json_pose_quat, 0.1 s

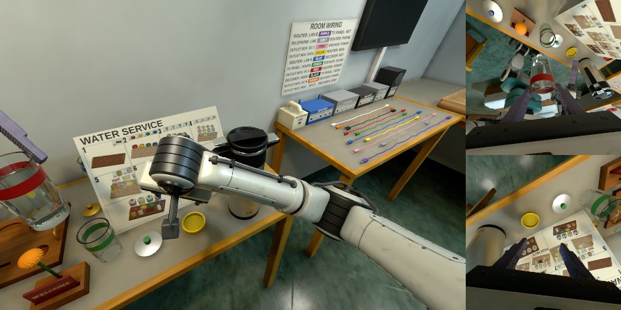R 509 33 159, 53 12 -84, 26 92 29, 87. L 443 248 353, -36 -52 -78, 82 -57 -1, 67. Base. Head -14 38. Camera 154 -21 549, 77 -19 -61, -24 -97 0
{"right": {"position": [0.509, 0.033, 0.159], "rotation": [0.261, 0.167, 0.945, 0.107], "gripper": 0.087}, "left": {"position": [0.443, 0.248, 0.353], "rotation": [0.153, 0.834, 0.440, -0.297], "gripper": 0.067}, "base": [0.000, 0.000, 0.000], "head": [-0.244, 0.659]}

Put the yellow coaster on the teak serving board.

{"right": {"position": [0.511, 0.024, 0.111], "rotation": [0.224, 0.145, 0.963, 0.050]}, "left": {"position": [0.442, 0.248, 0.354], "gripper": 0.057}}
